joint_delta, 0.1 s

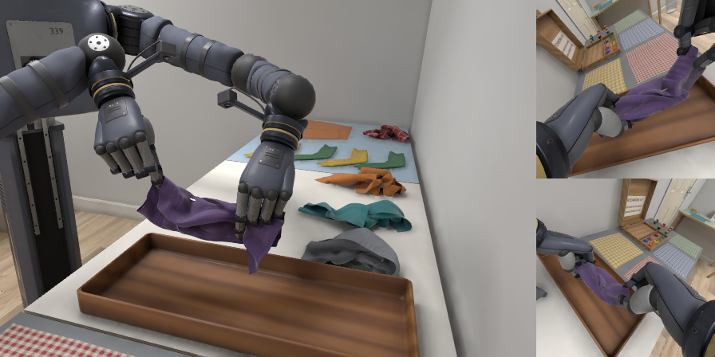R joints 58 15 -65 113 19 -112 110, 528 -5 184, 23 29 -93, 81 -59 2, 0, tips 16 41 123, 16 56 125, 7 45 63, -10 43 56, -22 42 51. L joints 73 26 -74 64 97 -60 -23, 639 70 120, -17 -11 -98, -56 83 0, 1, tips 15 -37 124, 16 -60 125, 6 -45 62, -10 -43 56, -22 -42 51. Torso joints 658. Base. Camera 1034 -308 401, -64 69 -34, 73 69 4

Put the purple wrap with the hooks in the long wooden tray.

R501499499499499499500500t501510496i502489496m500500500r500499500l501499500 L500502501502500501500499t501492498i501508498m500500500r500500500l500500500 B500500464
